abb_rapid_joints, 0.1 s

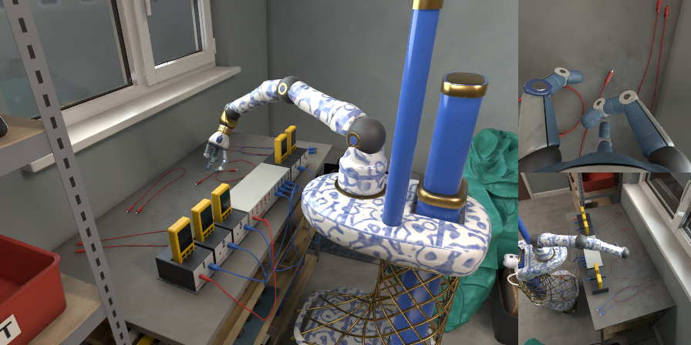R joints 28 72 20 51 22 64 -30, 690 -62 831, 17 60 -78, 99 -9 15, 56, tips 0 -42 142, -18 -11 97, -39 22 147. Torso joints 528. Base. Camera -128 1016 1501, 42 -78 -47, -89 -46 -4
MoveAbsJ [28.1,72.0,19.7,50.8,22.0,63.9,-29.7], vmax, fine, tool0;
g_MoveTo 56.4;
Set_thumb [0.0,-42.4,142.5];
Set_index [-18.4,-10.6,97.4];
Set_middle [-39.0,22.3,146.9];
Set_torso [527.6];
Set_base [0.0,0.0,0.0];

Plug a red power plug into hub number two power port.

MoveAbsJ [27.9,72.5,19.6,50.0,22.0,64.3,-29.5], vmax, fine, tool0;
g_MoveTo 54.3;
Set_thumb [0.0,-39.9,140.5];
Set_index [-17.8,-10.0,95.5];
Set_middle [-39.4,22.8,147.1];
Set_base [6.9,0.0,0.0];
